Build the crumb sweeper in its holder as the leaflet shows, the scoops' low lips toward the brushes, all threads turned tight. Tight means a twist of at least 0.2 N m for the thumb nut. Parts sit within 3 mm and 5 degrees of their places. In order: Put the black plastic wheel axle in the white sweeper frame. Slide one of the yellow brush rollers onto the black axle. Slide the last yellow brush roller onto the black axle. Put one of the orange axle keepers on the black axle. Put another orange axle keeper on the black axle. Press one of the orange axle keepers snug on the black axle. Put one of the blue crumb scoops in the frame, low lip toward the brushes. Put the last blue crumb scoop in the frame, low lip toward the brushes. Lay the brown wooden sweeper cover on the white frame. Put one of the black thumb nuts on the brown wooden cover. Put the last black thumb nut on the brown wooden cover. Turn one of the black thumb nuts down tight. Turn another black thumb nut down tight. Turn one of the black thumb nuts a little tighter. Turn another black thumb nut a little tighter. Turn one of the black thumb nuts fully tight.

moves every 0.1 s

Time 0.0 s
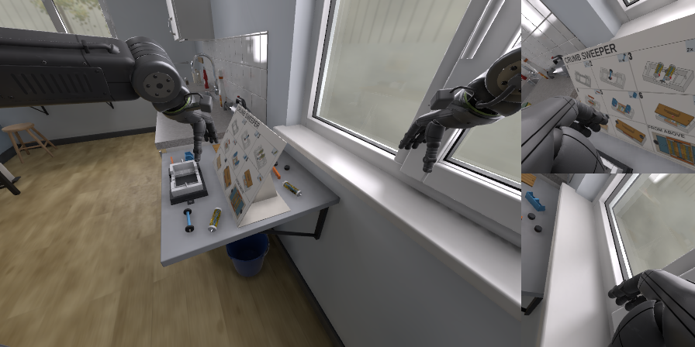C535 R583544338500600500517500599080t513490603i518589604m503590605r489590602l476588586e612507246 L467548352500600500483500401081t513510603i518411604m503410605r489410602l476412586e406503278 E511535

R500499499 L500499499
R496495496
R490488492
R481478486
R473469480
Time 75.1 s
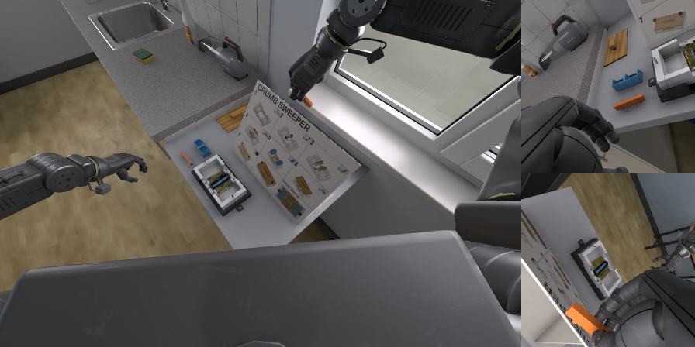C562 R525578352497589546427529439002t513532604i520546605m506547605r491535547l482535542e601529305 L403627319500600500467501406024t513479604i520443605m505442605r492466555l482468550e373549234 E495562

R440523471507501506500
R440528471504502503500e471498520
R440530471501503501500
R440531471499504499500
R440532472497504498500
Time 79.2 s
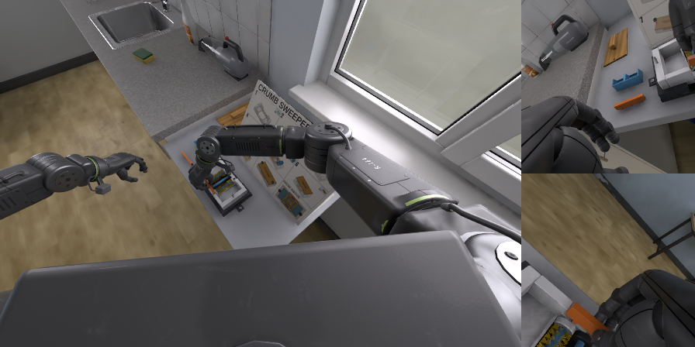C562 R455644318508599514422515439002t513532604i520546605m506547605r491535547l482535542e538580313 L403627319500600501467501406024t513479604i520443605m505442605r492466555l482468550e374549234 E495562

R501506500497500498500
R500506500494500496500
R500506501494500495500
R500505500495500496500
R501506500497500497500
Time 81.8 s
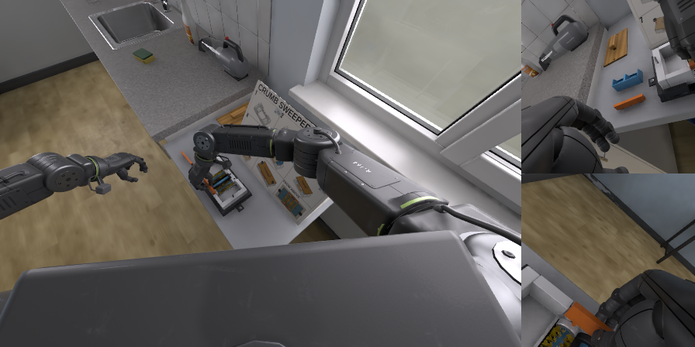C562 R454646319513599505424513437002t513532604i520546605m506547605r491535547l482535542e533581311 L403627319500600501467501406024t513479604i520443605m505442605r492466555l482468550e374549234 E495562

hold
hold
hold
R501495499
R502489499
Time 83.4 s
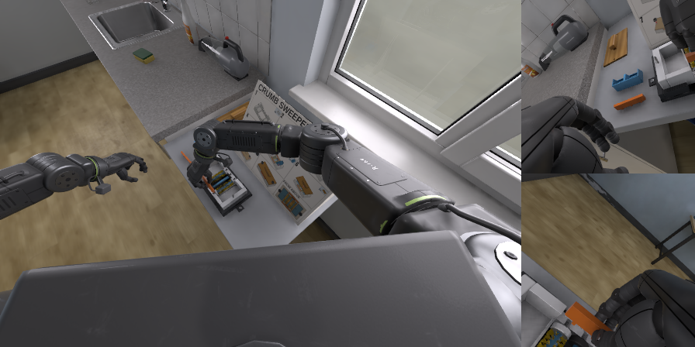C562 R455641318509599505422511438002t513532604i520546605m506547605r491535547l482535542e536580312 L403627319500600501467501406024t513479604i520443605m505442605r492466555l482468550e374549234 E495562

R504499499502507511500
R504499499503507512500
R503499498502507513500
R503499498503507513500
R503499498502508513500
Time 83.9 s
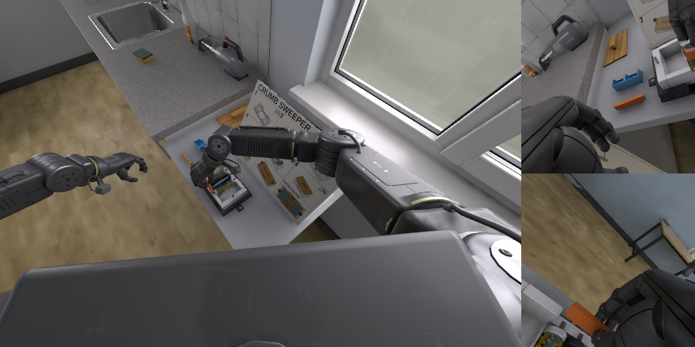C562 R455641318493599508415499447002t513532604i520546605m506547605r491535547l482535542e546584312 L403627319500600501467501406024t513479604i520443605m505442605r492466555l482468550e373549234 E495562

R503500499502506510500
R502503499501504506500
R501505499
R501507499
R501507500500500501500e498501499
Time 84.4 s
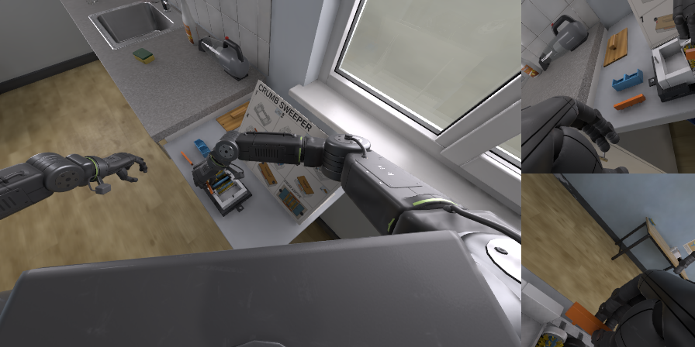C562 R455643318487599510413493451002t513532604i520546605m506547605r491535547l482535542e551587311 L403627319500600501467501406024t513479604i520443605m505442605r492466555l482468550e373549234 E495562

R501507500501500501500
R501506499503500502500
R502506497505500504500
R503506497507500506500
R503506497506500505500
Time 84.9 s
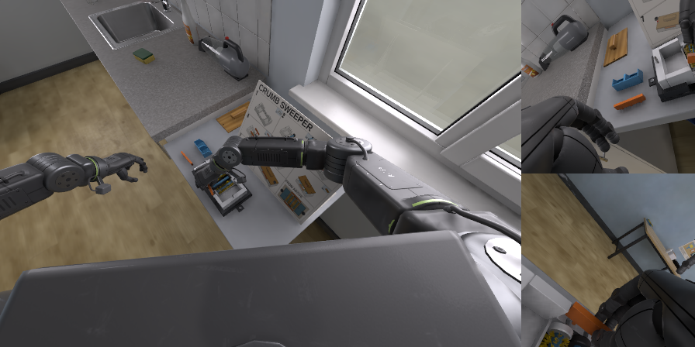C562 R455646318482597515413492451002t513532604i520546605m506547605r491535547l482535542e552588310 L403627319500600501467501406024t513479604i520443605m505442605r492466555l482468550e374549234 E495562

R502505498504500504500
R502505498502500502500
R502504498
R501504498
R501504499m498491496r500501500
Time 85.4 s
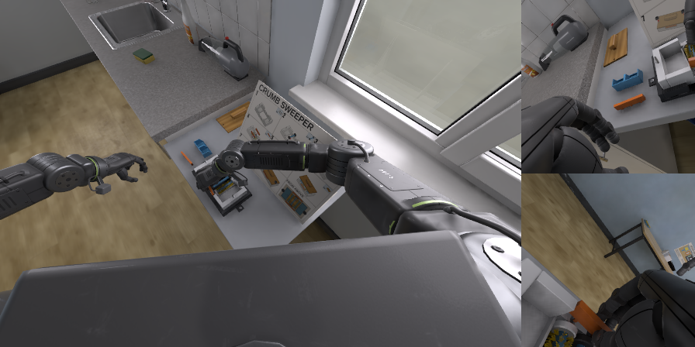C562 R455647318479596518414491450002t513532604i520546605m506547605r491535547l482535542e554589309 L403627319500600501467501406024t513479604i520443605m505442605r492466555l482468550e373549234 E495562

R501499499
R501499500
hold
hold
hold
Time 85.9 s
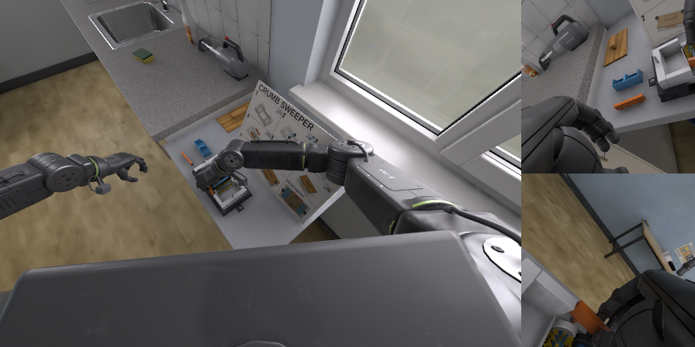C562 R455647318479596518414491450002t513532604i520546605m504546605r491536547l482535542e553589309 L403627319500600501467501406024t513479604i520443605m505442605r492466555l482468550e373549234 E495562

hold
hold
R500497500
R500495500
R501495500499498501500
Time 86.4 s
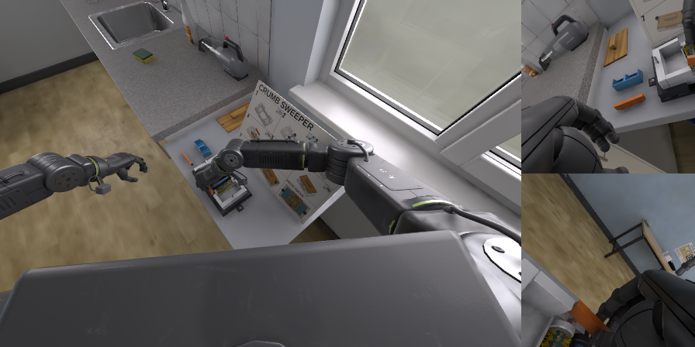C562 R455646318480596518414491450002t513531604i520546605m504546605r491536547l482535542e553589309 L403627319500600501467501406024t513479604i520443605m505442605r492466555l482468550e373549234 E495562

R503498500498495503500m500493496
R504502500498494504500
R503504500500496504500
R502504499
R502504498
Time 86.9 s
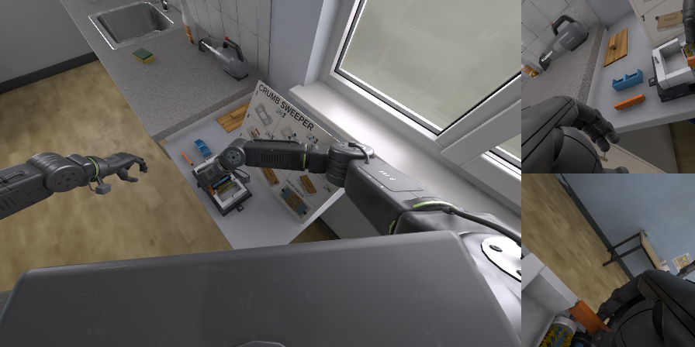C562 R455647319475595515417486446002t513531604i520546605m504546605r491536547l482535542e554590309 L403627319500600501467501406024t513479604i520443605m505442605r492466555l482468550e373549234 E495562

R502504499
hold
R501504500
R502505499
R501499500
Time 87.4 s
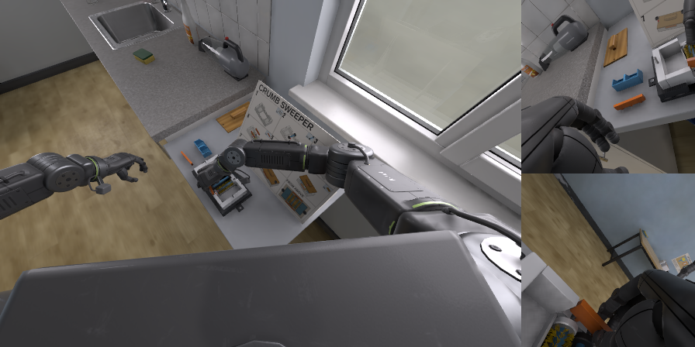C562 R455647319474595515417486446002t512532604i520546605m504547605r491536547l482535542e554591309 L403627319500600501467501406024t513479604i520443605m505442605r492466555l482468550e373549234 E495562

R501499500
hold
hold
hold
hold
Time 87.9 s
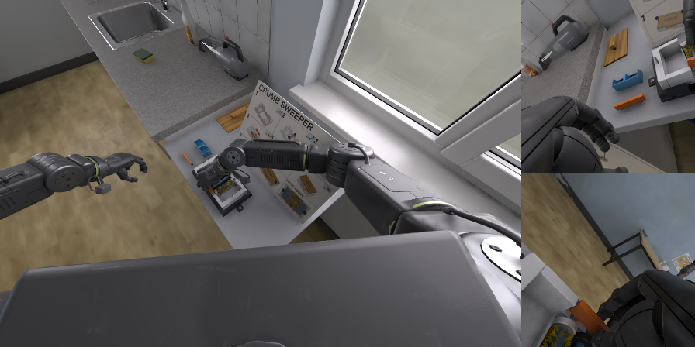C562 R455647319474595515417487446002t513532604i520546605m504547605r491536547l482535542e554591308 L403627319500600501467501406024t513479604i520443605m505442605r492466555l482468550e373549234 E495562

R501494500
R501488500
R501483500
R501483499
R501487499
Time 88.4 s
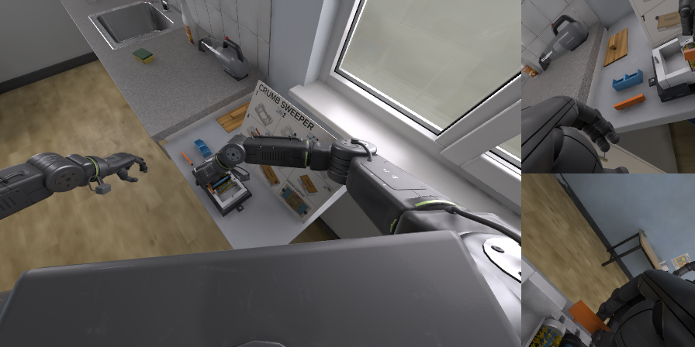C562 R455642319475595516417487446002t513532604i520546605m504546605r491536547l482535542e555589309 L403627319500600501467501406024t513479604i520443605m505442605r492466555l482468550e373549234 E495562

hold
hold
R501499499
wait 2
R501500498500498499500t502515494i498490496
R500500498499494496500
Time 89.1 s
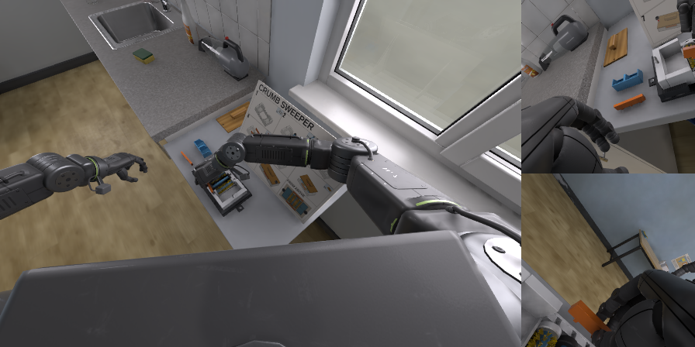C562 R455641319475596515418487445002t513532604i520546605m504546605r491536547l482535542e555588310 L403627319500600501467501406024t513479604i520443605m505442605r492466555l482468550e373549234 E495562

R500501497499490494500
R500501497498487493500
R500502497499489494500
R500504498
R501506498500497498500
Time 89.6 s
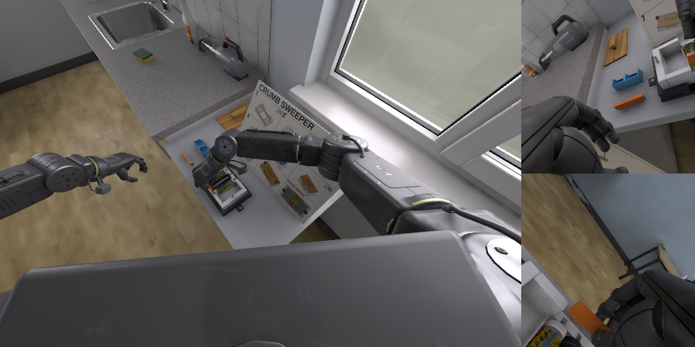C562 R455643318481598511425492434002t513531604i521546605m504546605r491536547l482535542e549587311 L403627319500600500467501406024t513479604i520443605m505442605r492466555l482468550e374549234 E495562

R502507498
R502506498
R501506498499500500500
R501506499498500499500
R500506500496500496500
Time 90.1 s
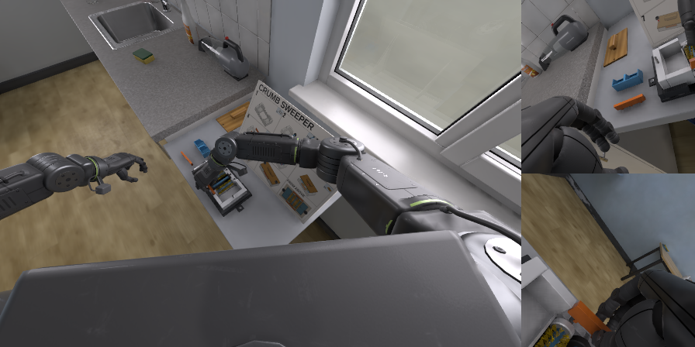C562 R455646318482598509425492434002t513531604i521546605m504546605r491536547l482535542e548588310 L403627319500600501467501406024t513479604i520443605m505442605r492466555l482468550e373549234 E495562

R500506501494500495500
R500505500494500495500
R500504499
R500504500498500498500
R500503500
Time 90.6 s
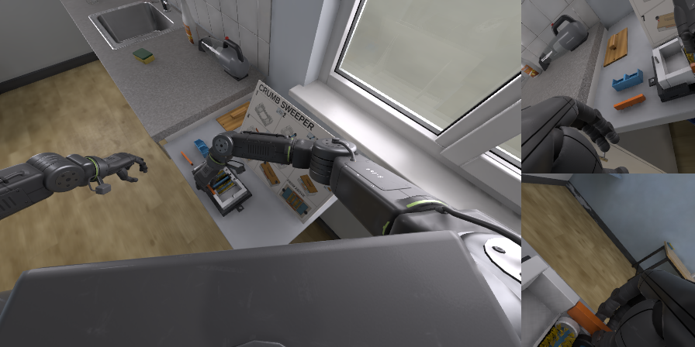C562 R455648318487599503425492434002t513531604i521546605m504546605r491536547l482535542e543588309 L403627319500600501467501406024t513479604i520443605m505442605r492466555l482468550e374549234 E495562

R501503499
hold
R501504499
hold
R501500499
hold
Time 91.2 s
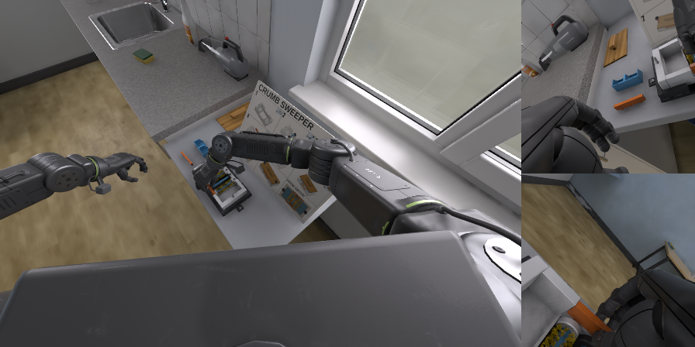C562 R454648318488599503425492434002t513531604i521546605m504546605r491536547l482535542e542588309 L403627319500600501467501406024t513479604i520443605m505442605r492466555l482468550e373549234 E495562

hold
hold
Rt501515494i497490495m501493497
hold
R502500498t501510497i498493497m500496498 L503500501500501500500t500498500i500502500m500502500
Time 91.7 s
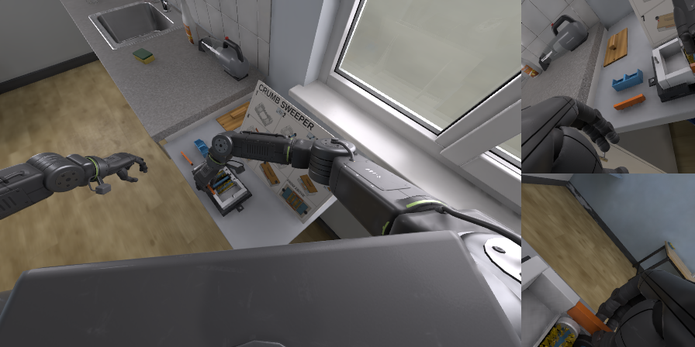C562 R454648318488599503425492434002t512531604i520546605m505546605r491536547l482535542e543588309 L403627319500600501467501406024t513479604i520443605m505442605r492466555l482468550e373549234 E495562

Rt500502500i500499500m499499500 L507502509500504500500t500497500i499502500
Rt500499500i501501500m499501500 L513505519500508500500t500501500i500501500m500501500
Rt500499500i501502500m499502500 L520508531500512500500t500499500i500501500m500501500e505499545
Rt501499500i500502500m499502500 L527512540500516500500t500495499i500503499m500503499e509504555
R501497499t501498500i500503500m499503500 L531515546501519500500t500501500i499500500m500499500
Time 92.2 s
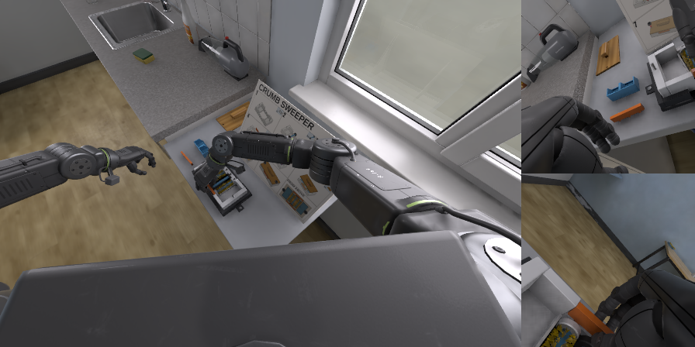C562 R455648318488599503425492434006t512529604i521548605m504548605r491536547l482535542e543588309 L408630327500600500456500410020t513477604i520445605m505445605r492466555l482468550e374548247 E495562

R501495499t501497500 L533519549501520500500t500497500i500502500m500502500
R501492499m500502500 L533522550501520500500t500502501i500499501m500499501
R500488502500501500500i500503500m501502500r500498502l500499503 L532524547501519500500
R499481512500503499500t500499500r500498505 L529526540501516500500m500499500
R497473523501507498500i499502500m501502500r500499504l501498505 L524526531501513500500i500499500
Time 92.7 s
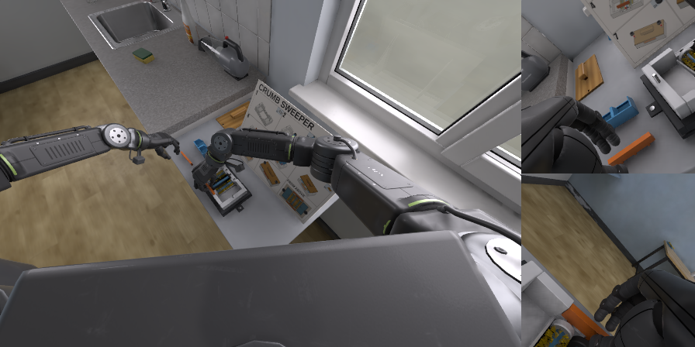C562 R454644318488599503424493435012t513527604i521552605m504551605r491534549l482534544e544586310 L420639347501600499433500426020t513477605i520445606m505445605r492466555l482468550e383556271 E495562

R496463534501510497500r500500503l500499502 L516524521501509500500
R495456541501514496500m501501500r500500502l500500501 L509519511
R497451545501516495500l500500501e491465514 L504512504
R500448546501519495500r500500502
R504447546501521495500
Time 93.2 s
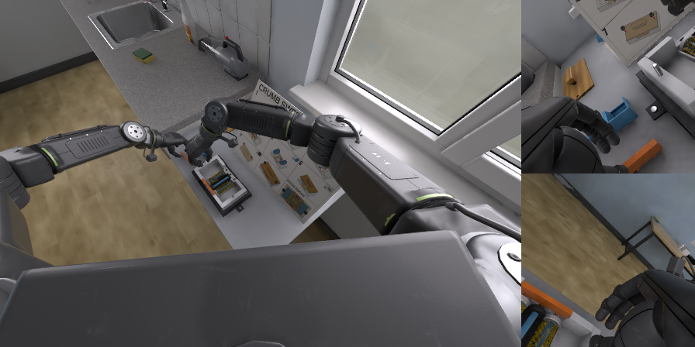C562 R453627335495600505413498451013t513526604i520552605m505553605r491534553l482533547e541575315 L424647353501600500428500431020t513477605i520444606m505444605r492466555l482468550e389564277 E495562

R508446545500522495500r500500502l500500501
R513445543500524495500l500500501
R517444540499525495500l500500501
R523444537499527496500r500500501l501500501e514463510
R528445533499528496500l501500501e519462509
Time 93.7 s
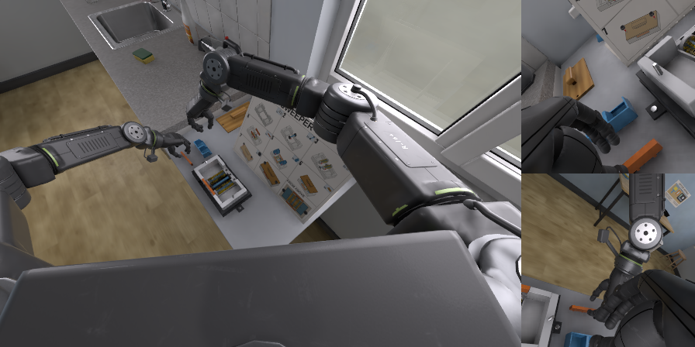C562 R457605353504600505402505483013t513526604i520552605m505553605r491534555l482533549e543561320 L424647353501600500428501431020t513477605i520444606m505444605r492466555l482468550e389564277 E495562

R534446528499530497500
R540447524498530497500l500500501
R547450518498530498500
R552453512498530499500
R556457505498529501500
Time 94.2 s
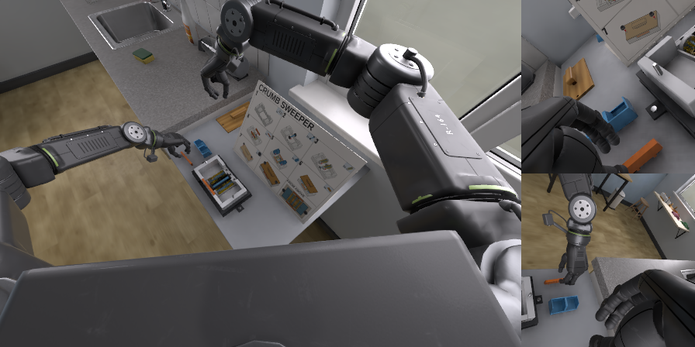C562 R473584363509600500404508525013t513526604i520552605m505553605r491534555l482533550e557547322 L424647353501600500428501431020t513477605i520444606m505444605r492466555l482468550e389564277 E495562

R560461500499527502500e554478493
R563466494499525502500e559480487
R565470489500523502500
R566475484500520503500
R564479482501517503500
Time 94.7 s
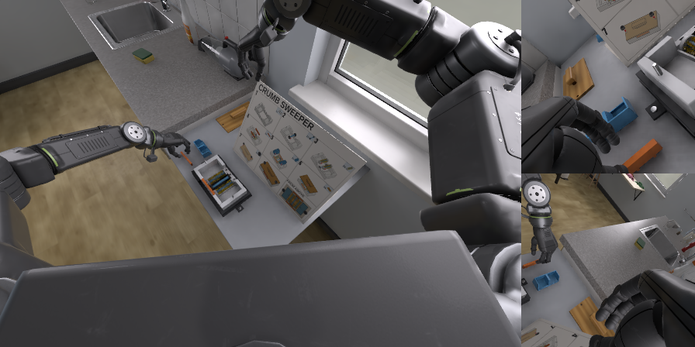C562 R498570362504600497418505557013t513526604i520552605m505553605r491534555l482533550e582539317 L424647353501600500428501431020t513477605i520444606m505444605r492466555l482468550e389564277 E495562

R559484480502514503500
R551488482502510502500
R540493484502507502500
R528496488
R516498492
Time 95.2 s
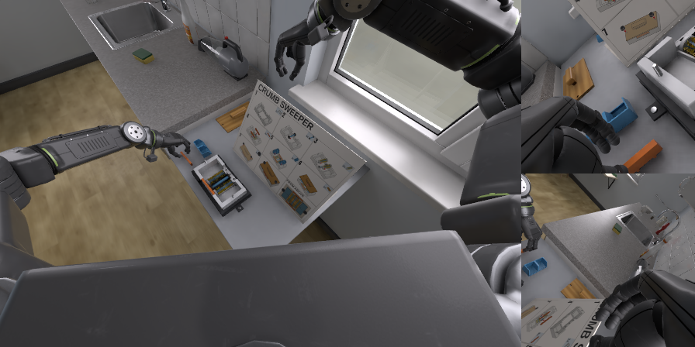C562 R518565356500600500428500569013t513526604i520552605m505553605r491534555l482533550e600539307 L423647353501600500428501431020t513477605i520444606m505444605r492466555l482468550e388564277 E495562

hold
hold
hold
R501500499500500500500
hold
L500503499
